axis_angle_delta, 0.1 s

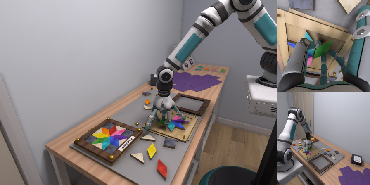R 521 256 48, 0 0 -100, 75 -66 0, 35, tips 0 -26 147, 108 -35 133, 14 19 146, -15 21 147, -105 -34 136. Base. Camera 296 937 520, 43 -81 -40, -89 -46 -3

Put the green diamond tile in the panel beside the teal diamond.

position: -0.2 -0.2 -0.7; gripper: 3.2; thumb: 0.0 0.2 -0.1; index: 0.0 0.0 0.0; middle: 0.0 0.0 0.0; ring: 0.2 -0.2 -0.1; little: -0.4 -0.1 -0.4
